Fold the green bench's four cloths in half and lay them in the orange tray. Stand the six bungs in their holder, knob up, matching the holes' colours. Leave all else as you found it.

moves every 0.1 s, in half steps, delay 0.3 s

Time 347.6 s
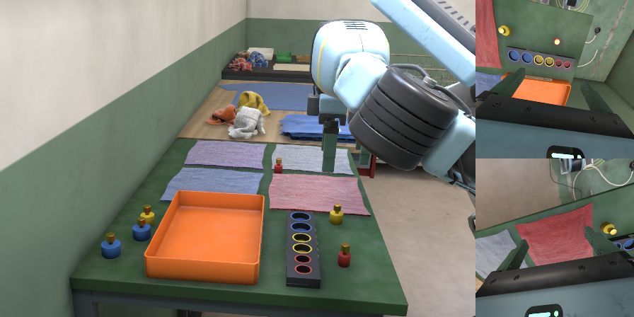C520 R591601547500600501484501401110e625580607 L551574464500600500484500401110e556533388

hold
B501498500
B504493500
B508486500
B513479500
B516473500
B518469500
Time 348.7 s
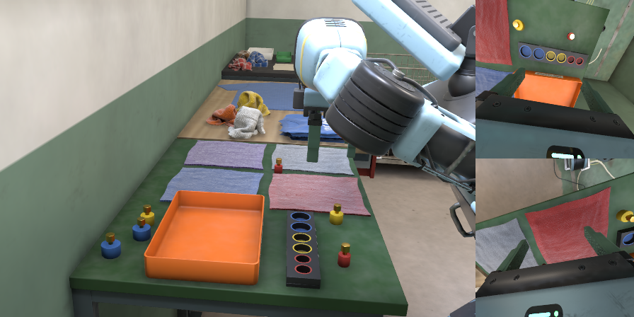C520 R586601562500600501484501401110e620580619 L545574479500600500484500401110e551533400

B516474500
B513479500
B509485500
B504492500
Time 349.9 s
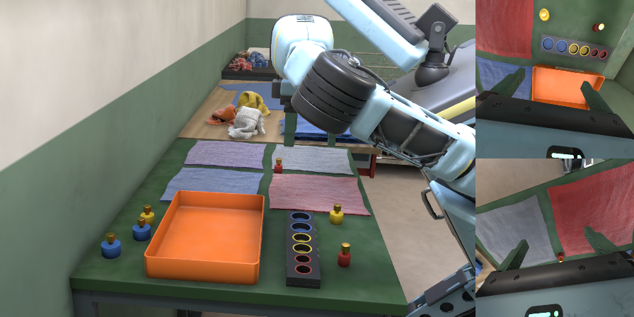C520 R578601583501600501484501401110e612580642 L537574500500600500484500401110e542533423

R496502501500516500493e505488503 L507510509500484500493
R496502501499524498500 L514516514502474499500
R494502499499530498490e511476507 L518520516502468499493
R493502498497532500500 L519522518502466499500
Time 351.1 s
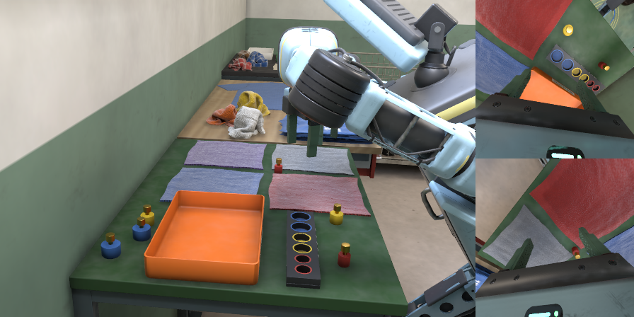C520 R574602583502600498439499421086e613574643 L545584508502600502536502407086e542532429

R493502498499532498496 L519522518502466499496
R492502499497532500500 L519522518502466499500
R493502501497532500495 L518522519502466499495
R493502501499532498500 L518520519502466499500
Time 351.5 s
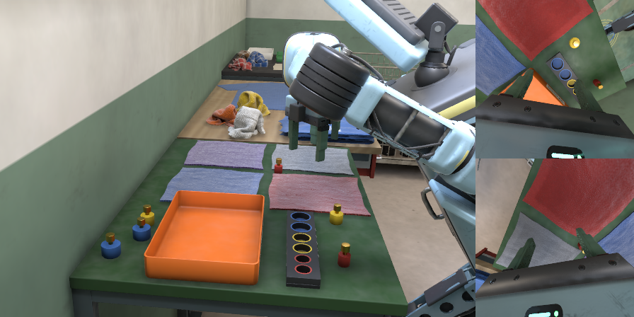C520 R573602583502600497422500438077e613574643 L549588512501600503558502419077e542531432

R493502501499530498496 L518520519502466499496
R492502499497530500500 L517522517502466499500e505490519
R493502501497532500496 L517522517502466499496
R493502501500532500500 L518520519502466499500
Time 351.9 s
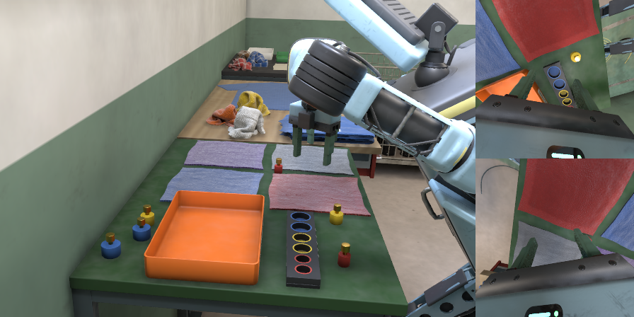C520 R571602583501600496409500459068e613574643 L553593516501600504577502436068e542530436

R492502499500532500495 L518520519502466499495
R492502499499532498500 L517522517500466497500
R493502501497532500496e503496500 L517522517500466497496
R493506501497532500500 L517524517502466499500
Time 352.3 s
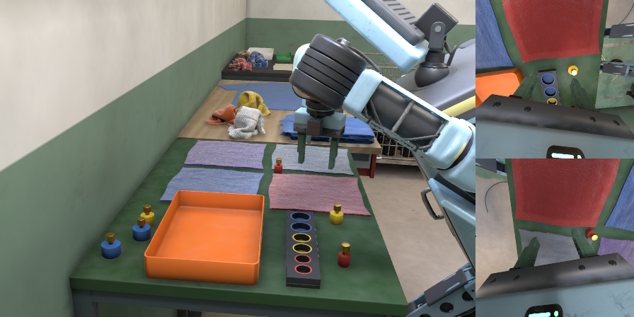C520 R570603583500600495402499481059e613575643 L557598520501600506591501458060e543528441

R494514499499530498497 L515530516500468500500
R495538497500520500500 L511548514500478500500e500504528
R496560495 L506566511500492500496e492518529
R499570496 L501572507e489528524
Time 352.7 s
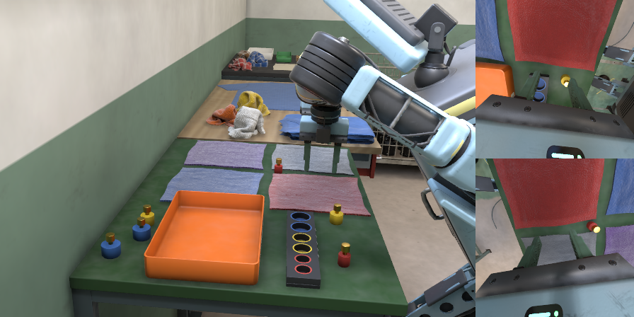C520 R568604583500600493400500505052e613574643 L560603524501600507598500482055e544528446

R499566496 L499568506500500500500e488530520
R499552496 L501552504e492524519
R500534497500500500497 L500534503
R500518497 L500518500
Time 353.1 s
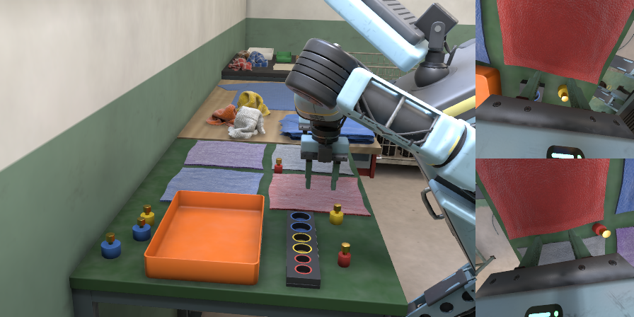C520 R568617582499600493401500511052e615578643 L561617526501600506599500489051e543531452

R500506500 L500506500
hold
hold
hold
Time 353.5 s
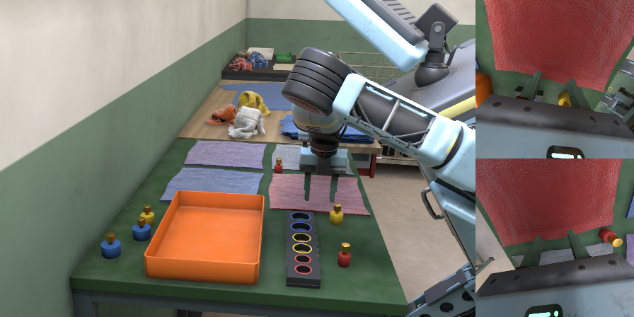C520 R568623581499600493401500511049e616580643 L562623526501600506599500489051e541535455

hold
L500500500
R500504500 L500504500
R502508499 L500508500
R502510499 L500510500
R502512499 L500512500
R502512499 L500512500
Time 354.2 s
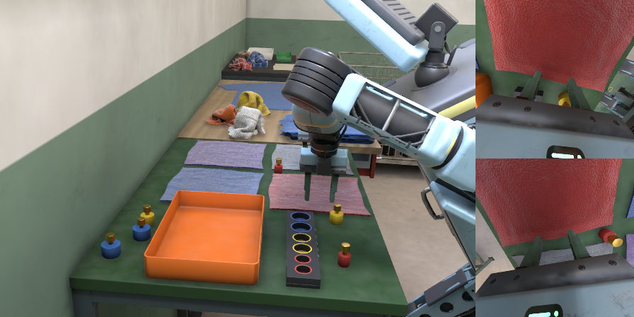C520 R568623581499600493401500511049e616580643 L562623526501600506599500489051e541535455

R502510499 L502512499
R500510500 L502510499
R500510500 L502510499
R502508499 L500508500
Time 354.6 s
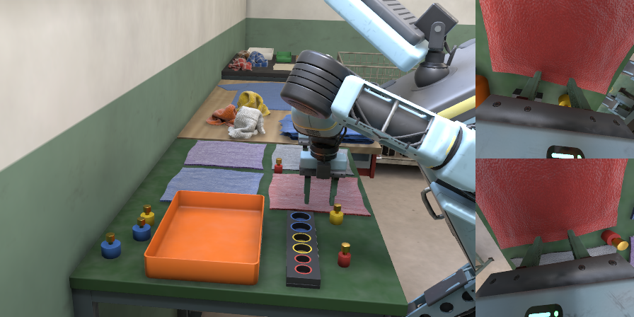C520 R568626581499600493401500511049e617581643 L562626526501600506599500489051e541536456

hold
R500502500
hold
hold
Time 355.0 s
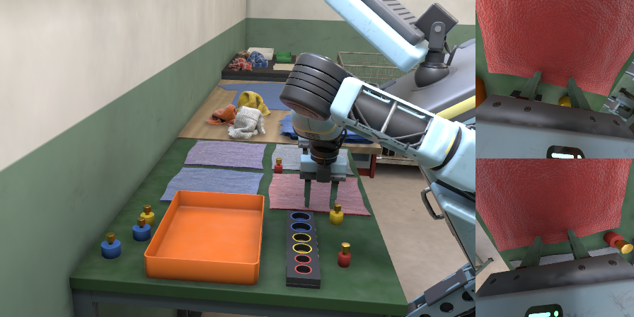C520 R568628581499600493401500511049e617582643 L562628526501600506599500489051e540537456

hold
R500502500 L500502500
R499504498 L500504500
R499506498 L501506502
R500506500 L501506502
R500504500 L500506500
R500504500 L500506500
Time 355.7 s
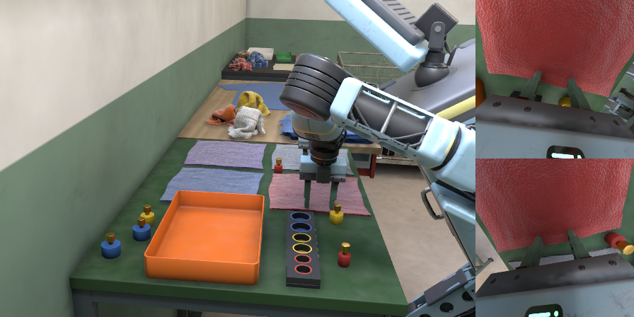C520 R568628581499600493401500511049e617582643 L562628526501600506599500489051e540538456

R502506499 L500506500
R502506499 L500506500500500500497
R500506500 L500506500500500500508
R500506500500500500496 L500506500500500500496
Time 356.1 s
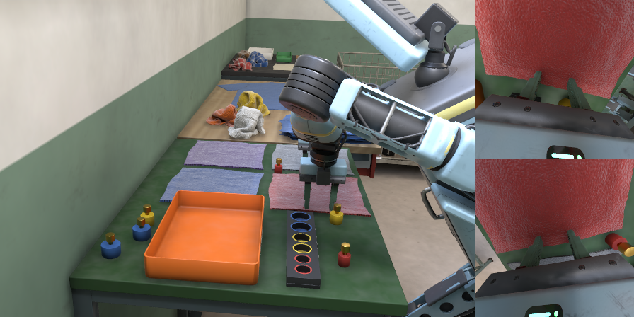C520 R568629581499600493401500511049e617583643 L562629526501600507599500489051e540538457

hold
R500506500499500498496
hold
R500504500500500500494 L500506500500500500494
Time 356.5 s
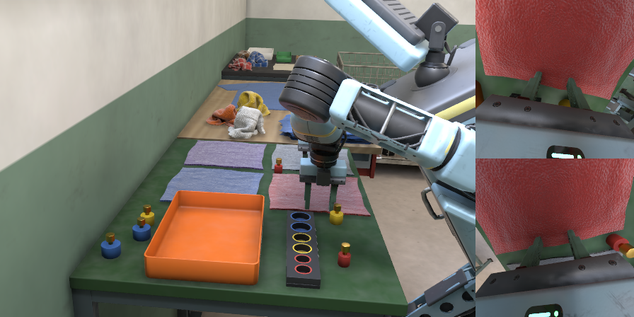C520 R568630581499600494401500511049e617583643 L562630526501600507599500489049e540539457

hold
R500506500500500500494 L499506498500500500494
hold
R498504501500500500494 L499504498500500500494
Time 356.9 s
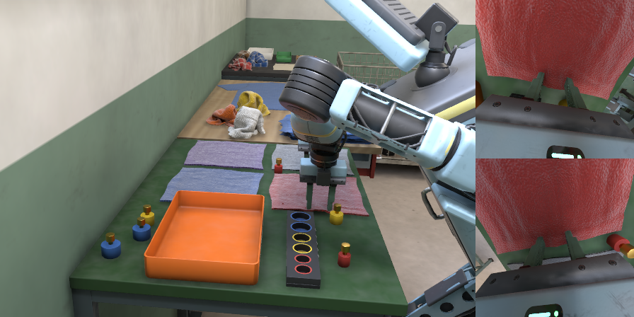C520 R568630580500600493401500511040e617583643 L562630526501600507599500489041e540539457

L499506498
R498506501500500500495 L497506500500500500494
hold
R498506501500500500493 L499506498500500500494
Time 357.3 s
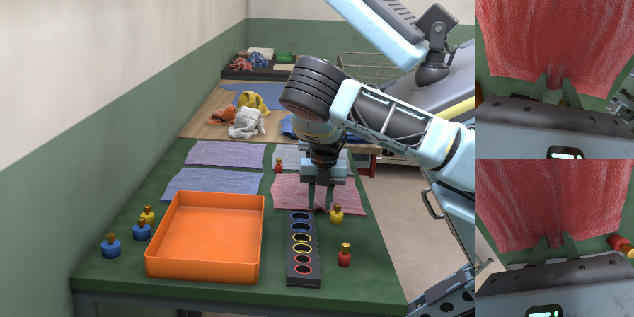C520 R568630580500600493401500511030e617583643 L562630526501600507599500489030e540539457

hold
R498504501500500500495 L499506498499500498495
hold
R498506501500500500494 L499506498498500501493
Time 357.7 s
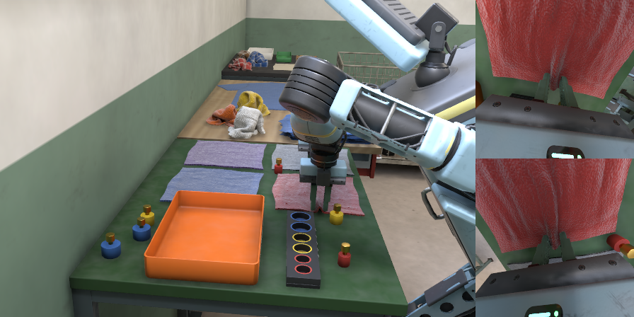C520 R568630580499600493401500511020e617583643 L562630526501600507599500489020e540539457

hold
R500504500500502500496 L500506500
L500506500499500498497
R500506500500500500500
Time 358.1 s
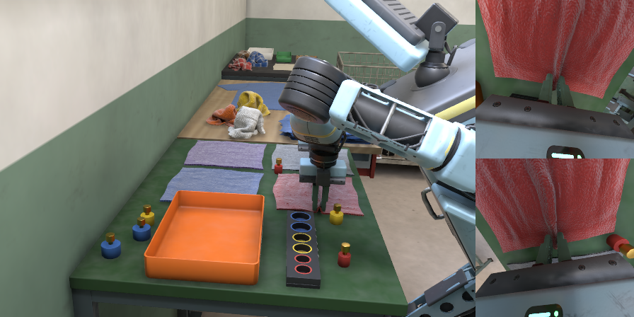C520 R568630580499600493401500511011e617583643 L562630526501600507599500489010e540539457

L500506500500500500500
hold
hold
L500506500500500500490
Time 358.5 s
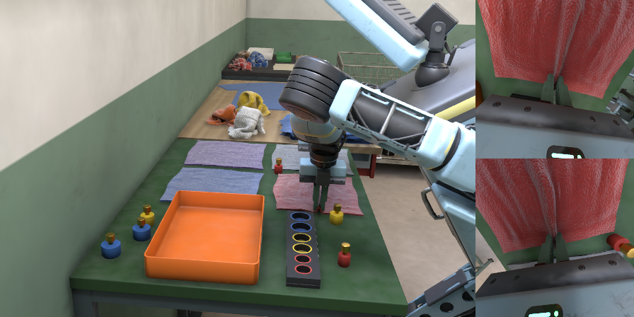C520 R568630580499600494401500511006e617583643 L562630526501600507599500489006e540539457

hold
hold
R500504500
hold
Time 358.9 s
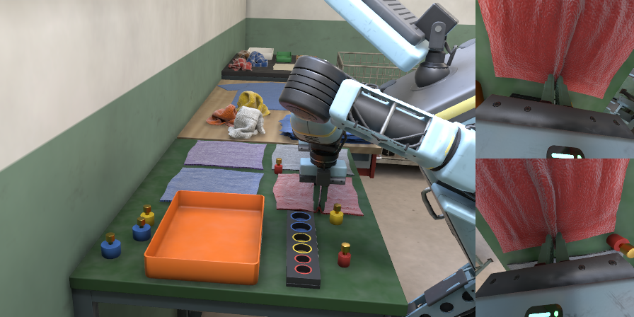C520 R568630580499600494401500511006e617583643 L562630526500600507599500489005e540539457

hold
R500506500
hold
hold
hold
hold
hold
hold
hold
hold
hold
hold
hold
R500504500
hold
R500506500
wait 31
R500496500 L502496499
R500486500 L502486499
R500472500 L500474500
R500464500 L500464500
R500460500 L500460500
R500460500 L500460500
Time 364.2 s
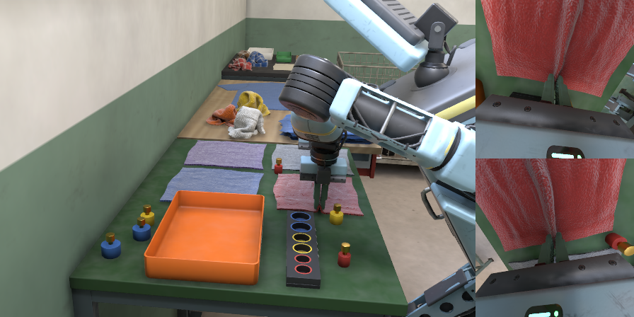C520 R568628580499600493401500511006e617583643 L562628526501600507599500489005e540538457

R500460500 L500460500
R500460500 L500460500
R500460500 L500460500
R500460500 L500460500
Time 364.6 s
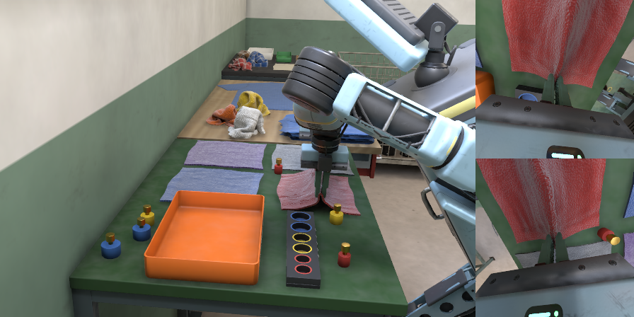C520 R568619580499600493401500511006e616580643 L562619526501600507599500489005e541534454

R500462500 L500462500e510478490
R500462500 L500462500e510478490
R500462500 L500460500e508482491
R500460500 L500460500e507484489
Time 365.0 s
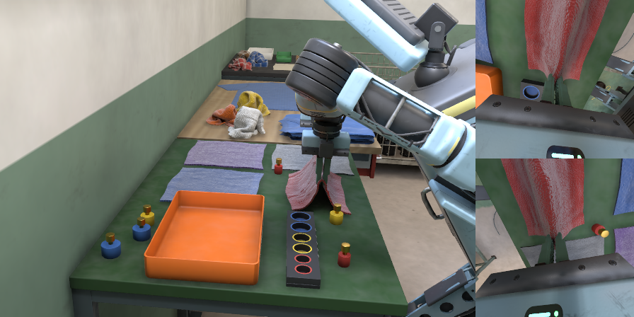C520 R568611580499600493401500511006e613578643 L562611526501600507599500489005e543531452

R500460500e493474501 L500462500e508484491
R501460502e494468499 L500462500
R501460502e497466500 L502460499e500498490
R502462499e497466500 L502460499e493510491
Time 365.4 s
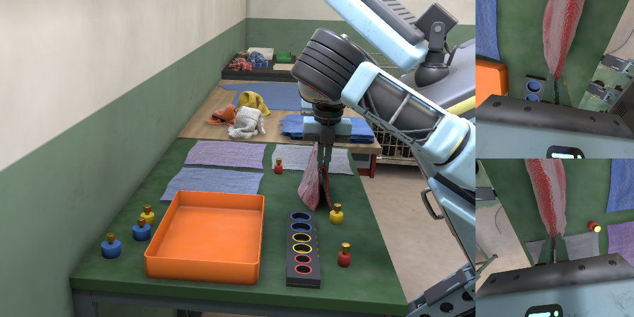C520 R568602580499600493401500511006e611575642 L562602526501600507599500489005e545527450

R499466498e497470500 L499466498
R500470500e501474502 L497472500
R500478500e500478500 L500478500
R500484500e499482498 L501484502
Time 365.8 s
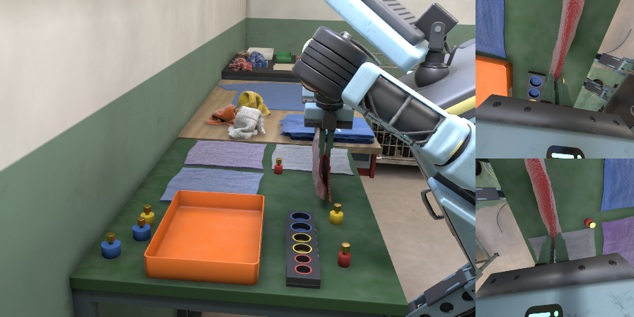C520 R568594580499600493401500511006e610568643 L562594526501600507599500489005e545526448

R500492500e503488500 L500492500
Re504494502
L500500500
hold
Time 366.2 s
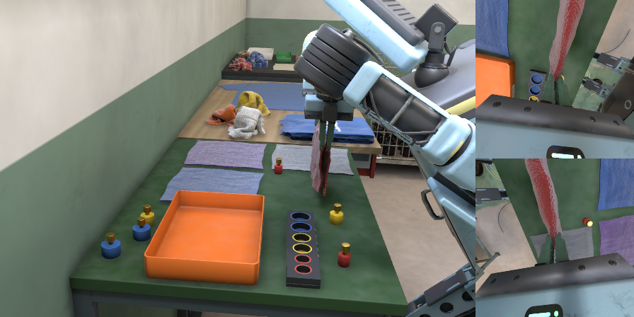C520 R568589580499600493401500511006e610563642 L562589526501600507599500489005e545525447

hold
hold
hold
hold
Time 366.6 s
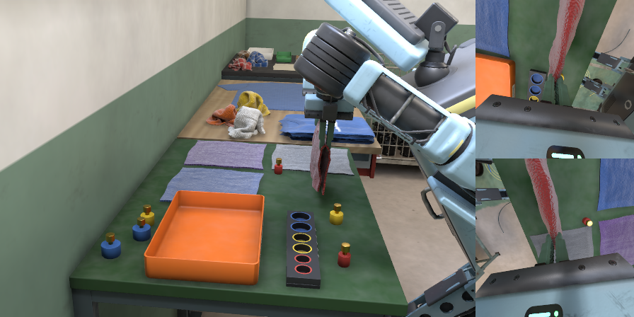C520 R568589580499600493401500511006e610562642 L562589526501600507599500489005e545524447

hold
hold
hold
hold
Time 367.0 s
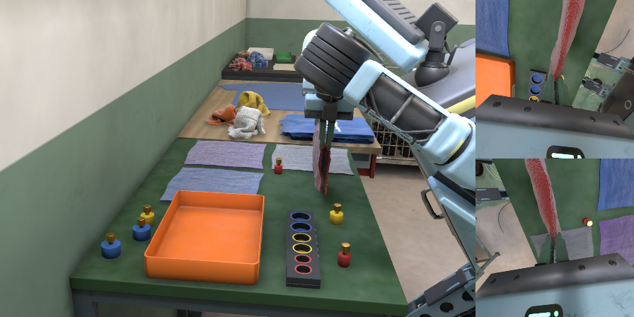C520 R568589580499600493401500511006e610562642 L562589526501600507599500489005e545524447

hold
hold
hold
hold
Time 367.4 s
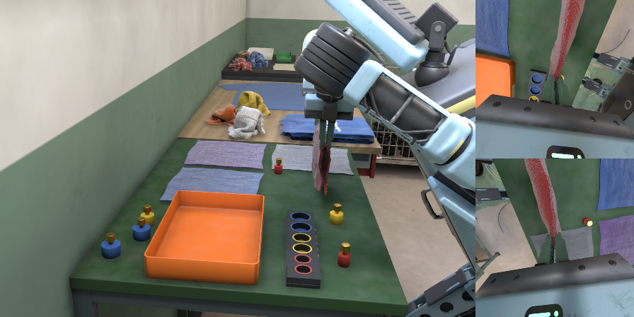C520 R568589580499600493401500511006e610562642 L562589526501600507599500489005e545524447

hold
hold
hold
hold
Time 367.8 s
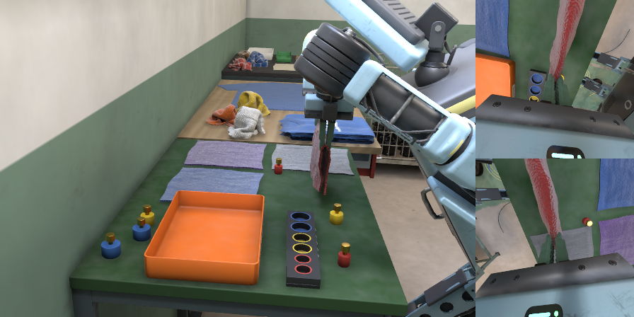C520 R568589580499600493401500511006e610562642 L562589526501600507599500489005e545524447

hold
hold
hold
hold
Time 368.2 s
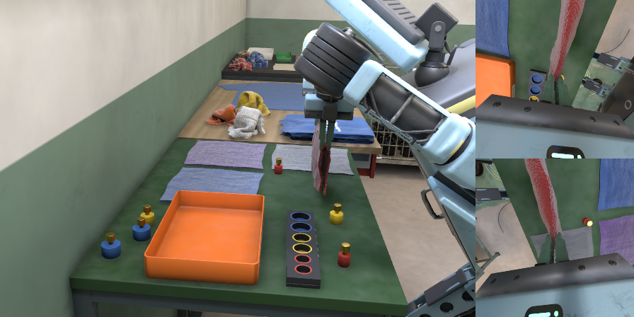C520 R568589580499600493401500511006e610562642 L562589526501600507599500489005e545524447

hold
hold
hold
R487494493 L487496493
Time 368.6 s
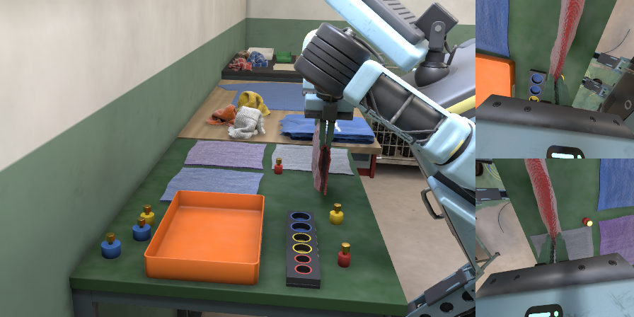C520 R568589580499600493401500511006e610562642 L562589526501600507599500489005e545524447

R473490486500500503500 L473490486500500503500
R457486475501500504500e463476483 L457486475501500504500e500502487
R448484470501500504500e461462480 L449484469501500504500
R445484467501500504500e453466473 L447486463502500506500
R446490464501498507500 L448490460501500507500
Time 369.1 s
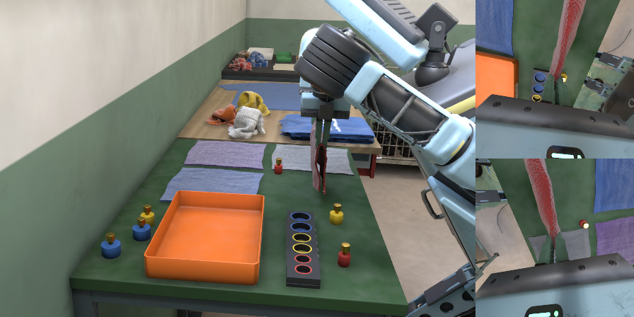C520 R564588578498600493401499511006e607562641 L558588524499600507599501489005e545525445

R446496461501498507500 L448496460501500507500
R448498460501500507500 L448500460499500506500
R448500457501500507500 L448500457499500506500
R448500457501500507500 L449500456501500507500
